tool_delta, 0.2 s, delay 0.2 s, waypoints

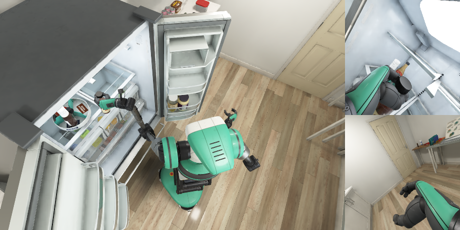R 570 1384 827, -14 42 89, 99 0 15, 54, tips 15 12 124, 24 81 125, 7 82 125, -10 40 66, -21 39 60. L -421 929 646, -67 19 71, 74 6 67, 6, tips 14 -30 122, 20 -54 125, 6 -49 124, -11 -43 55, -22 -42 51. Base. Camera 1615, 4 87 49, 100 -4 0

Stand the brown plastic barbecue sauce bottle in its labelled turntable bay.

R500500500500501499500t500501500m500500500l500500500 L517444518505493493494t504476491i499517493m499506496r500500500l500500500 B500500500
